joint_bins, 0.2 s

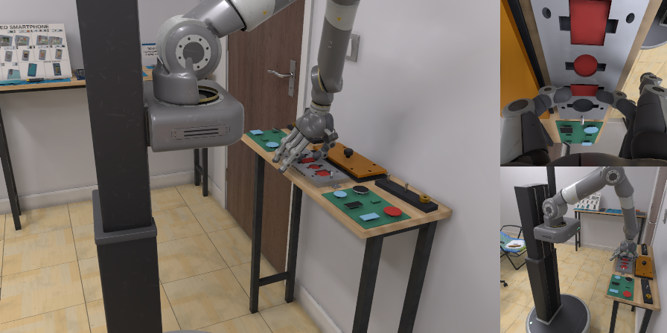R joints 2 54 31 113 -44 24 -138, 487 256 872, -4 21 -98, -100 -9 2, 39, tips 0 -32 158, 30 106 172, 0 31 160, -30 96 176. Torso joints 886. Base. Camera -132 -935 1427, 31 86 -40, 95 -32 3

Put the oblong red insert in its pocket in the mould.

128 128 128 128 128 128 128 41 128 128 128 128 128 128 128 128 128 128 128 128 128 128 128 128
